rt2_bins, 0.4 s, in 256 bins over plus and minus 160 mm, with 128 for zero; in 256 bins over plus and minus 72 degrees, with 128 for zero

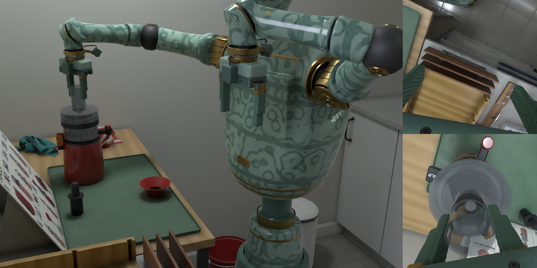R 456 -518 316, 0 0 -100, -38 92 0, 47. L 343 231 433, 0 0 -100, 0 100 0, 110. Base. Camera 1004 1070 775, -52 -78 -35, -84 55 1

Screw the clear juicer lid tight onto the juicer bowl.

0 129 128 127 128 128 82 169 128 128 128 128 128 128 0 128 128 128
